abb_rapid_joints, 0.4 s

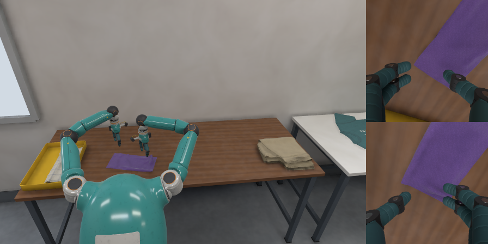R joints 139 60 -78 106 113 -95 57, 467 -80 922, 0 0 -100, 93 36 0, 50, tips 0 -34 146, 12 33 147, -12 33 147. L joints 138 53 -83 75 -72 98 -106, 595 110 923, 0 0 -100, -93 -36 0, 50, tips 0 34 145, 12 -33 146, -12 -33 147. Torso joints 293. Base. Camera -756 -212 1877, 85 -8 -52, -9 -100 0
T_ROB_R: MoveAbsJ [139.3,60.0,-77.8,105.5,112.7,-94.7,56.5], vmax, fine, tool0;
T_ROB_R: g_MoveTo 49.7;
T_ROB_R: Set_thumb [0.0,-33.9,145.5];
T_ROB_R: Set_index [11.5,32.9,146.8];
T_ROB_R: Set_middle [-11.5,32.8,146.6];
T_ROB_L: MoveAbsJ [137.9,52.8,-82.6,74.6,-72.3,97.6,-106.3], vmax, fine, tool0;
T_ROB_L: g_MoveTo 49.8;
T_ROB_L: Set_thumb [0.0,34.1,145.3];
T_ROB_L: Set_index [11.5,-32.6,146.4];
T_ROB_L: Set_middle [-11.5,-33.0,146.6];
Set_torso [292.8];
Set_base [0.0,0.0,0.0];

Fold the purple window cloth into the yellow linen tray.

T_ROB_R: MoveAbsJ [139.1,57.4,-76.8,106.4,112.5,-94.4,46.1], vmax, fine, tool0;
T_ROB_R: g_MoveTo 50.0;
T_ROB_R: Set_thumb [0.0,-34.4,145.5];
T_ROB_R: Set_index [11.5,33.1,146.8];
T_ROB_R: Set_middle [-11.5,32.9,146.5];
T_ROB_L: MoveAbsJ [138.5,49.9,-83.5,72.2,-72.0,96.9,-92.0], vmax, fine, tool0;
T_ROB_L: g_MoveTo 50.4;
T_ROB_L: Set_thumb [0.0,34.3,145.3];
T_ROB_L: Set_index [11.5,-33.4,146.3];
T_ROB_L: Set_middle [-11.5,-33.2,146.6];
